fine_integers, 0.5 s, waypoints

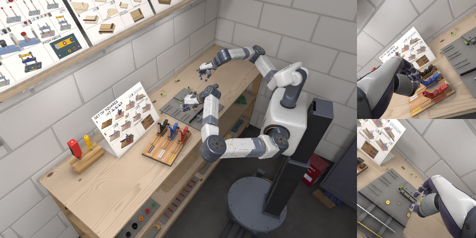R 564 -220 280, 5 0 -100, 99 -10 5, 8, tips 15 30 124, 16 63 125, 6 44 74, -10 40 66, -21 39 59. L 556 84 269, 16 -2 -99, -97 16 -16, 0, tips 16 -46 119, 20 -56 123, 4 -59 123, -12 -64 122, -28 -66 109. Base. Camera 216 1123 1253, 26 -67 -70, -93 -36 -1
56389,-22028,28037,23030,20840,501,848,1532,3001,12447,1574,6333,12543,635,4366,7383,-970,4018,6585,-2104,3864,5919,55596,8412,26939,-19577,23121,-1781,0,1627,-4637,11867,2043,-5587,12254,407,-5851,12279,-1247,-6419,12184,-2781,-6593,10919,0,0,0

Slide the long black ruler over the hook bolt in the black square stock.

55880,-28008,29222,23018,20816,578,890,1528,3011,12447,1497,6397,12533,639,4420,7408,-978,4033,6556,-2071,3897,5838,55496,-3128,20164,-18649,24510,-1147,1790,1522,-3025,12438,2065,-6277,12540,407,-6371,12532,-1249,-6412,12186,-2775,-6588,10921,3,2,1
